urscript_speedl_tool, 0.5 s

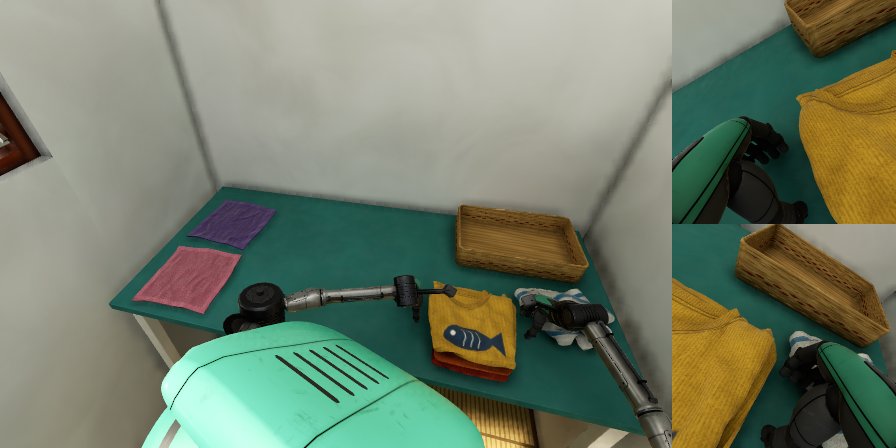R 493 811 552, -16 99 5, 31 0 95, 59, tips 14 10 124, 21 84 125, 4 84 125, -12 85 122, -27 87 109. L 202 812 615, 17 98 -3, -14 0 -99, 60, tips 15 -9 124, 21 -84 125, 4 -85 126, -13 -85 122, -27 -87 109. Base. Camera 1651, -2 62 78, 100 4 0

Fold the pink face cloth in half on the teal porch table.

speedl(in_tool([0.032, 0.002, 0.018, 0.00, 0.00, 0.00]), a=5) # right
rq_move(98) # right
set_thumb([0.000, 0.000, 0.000]) # right
set_index([0.000, 0.000, 0.000]) # right
set_middle([0.000, 0.000, 0.000]) # right
set_ring([0.000, 0.000, 0.000]) # right
set_little([0.000, 0.000, 0.000]) # right
speedl(in_tool([0.036, 0.002, 0.017, 0.00, 0.00, 0.00]), a=5) # left
rq_move(95) # left
set_thumb([0.000, 0.000, 0.000]) # left
set_index([0.000, 0.000, 0.000]) # left
set_middle([0.000, 0.000, 0.000]) # left
set_ring([0.000, 0.000, 0.000]) # left
set_little([0.000, 0.000, 0.000]) # left
set_base([0.000, 0.000, 0.000])
